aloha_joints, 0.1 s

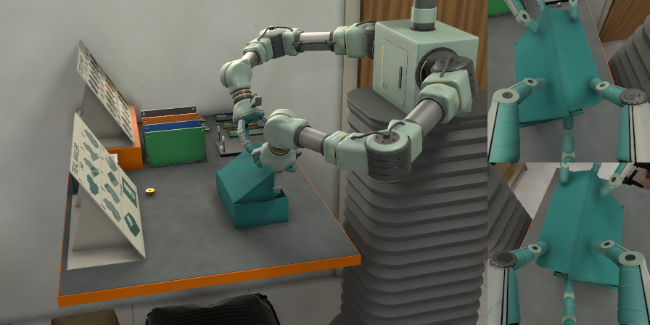R joints 83 45 -93 101 -82 67 -139, 471 -96 141, -13 63 -77, 94 -16 -29, 77, tips 0 -46 146, 40 22 146, -41 24 146. L joints 74 43 -81 104 -94 72 -129, 468 72 141, -10 -64 -77, -93 -21 29, 77, tips 0 46 147, 40 -22 146, -41 -24 147. Torso joints 423. Base. Camera 901 1633 887, -20 -89 -40, -97 23 -3
[1.300, 0.756, -1.409, 1.810, -1.635, 1.256, -2.258, 0.54, 0.000, 0.046, 0.147, 0.040, -0.022, 0.146, -0.041, -0.024, 0.147, 1.447, 0.794, -1.620, 1.762, -1.436, 1.176, -2.424, 0.54, 0.000, -0.046, 0.146, 0.040, 0.022, 0.146, -0.041, 0.024, 0.146, 0.423, 0.000, 0.000, 0.000]

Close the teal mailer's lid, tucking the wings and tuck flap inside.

[1.025, 0.880, -1.239, 1.844, -1.460, 0.964, -2.448, 0.54, 0.000, 0.046, 0.147, 0.040, -0.022, 0.146, -0.040, -0.024, 0.147, 1.175, 0.921, -1.439, 1.764, -1.219, 0.952, -2.678, 0.54, 0.000, -0.046, 0.146, 0.040, 0.023, 0.146, -0.040, 0.023, 0.146, 0.423, 0.000, 0.000, 0.000]
